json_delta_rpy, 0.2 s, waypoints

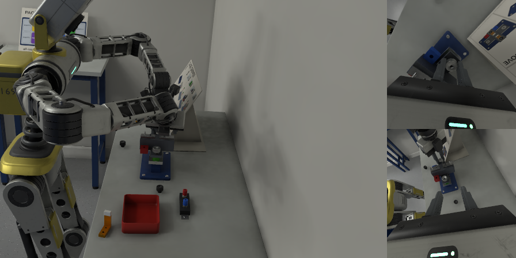R 420 -147 249, 7 74 -67, 100 -9 0, 44. L 395 114 111, 0 0 -100, 86 51 0, 26. Base. Camera 391 -1369 821, 8 90 -42, 100 -5 8

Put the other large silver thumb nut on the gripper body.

{"right": {"position": {"x": -0.2, "y": -1.1, "z": -0.2}}, "left": {"position": {"x": 1.0, "y": -0.6, "z": 0.0}, "rotation": {"roll": 0.0, "pitch": 0.0, "yaw": -0.7}, "grip": 0.00}}
